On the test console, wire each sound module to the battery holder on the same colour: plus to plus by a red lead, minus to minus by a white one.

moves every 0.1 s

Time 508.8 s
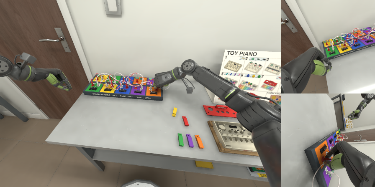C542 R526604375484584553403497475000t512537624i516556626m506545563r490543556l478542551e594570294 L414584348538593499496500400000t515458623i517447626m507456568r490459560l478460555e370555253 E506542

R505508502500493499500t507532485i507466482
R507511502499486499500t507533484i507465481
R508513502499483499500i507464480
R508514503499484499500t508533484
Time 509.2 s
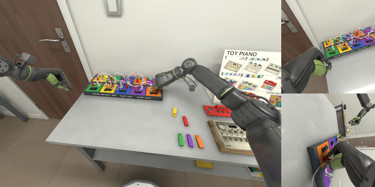C542 R526605375476584549409498459000t511537624i516556626m506545563r490543556l478542551e589571297 L414584348538593499496500400000t515458623i517447626m507456568r490459560l478460555e370555253 E506542

R506511503499491499500
R506510502499497499500
hold
hold
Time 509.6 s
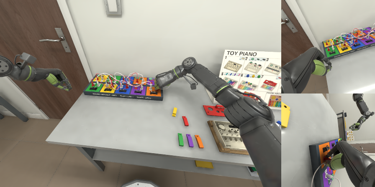C542 R527606375471583547413497451000t511538624i516556627m506545563r490543556l478542551e586570299 L414584348538593499496500400000t515458623i517447626m507456568r490459560l478460555e370555253 E506542

R504507501i507464480
R503505500t506524490i505473487m500500502r500499502l501499502
R502501499t505506498i501493496m500499503r500499504
R502496497t504493500i499507499m500499509r500497507l501498507e505495499
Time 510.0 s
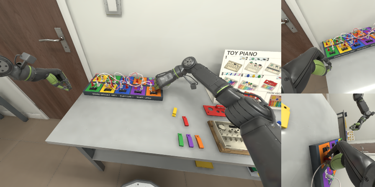C542 R526605374472584546413498452000t512536624i516557626m506544566r490542559l479541553e586570298 L414584348538593499496500400000t515458623i517447626m507456568r490459560l478460555e369555253 E506542

R505485492t504491500i499508499m500499505r500498507l500498504e512492496 Lt500497499
R508471487501500500500t503491501i499509500m500500503r500499505l500499502e518488494
R509461483t501496501i500505500m500500502l500500502e520486492
R509460484t500499500i500501500r500500502e516484494
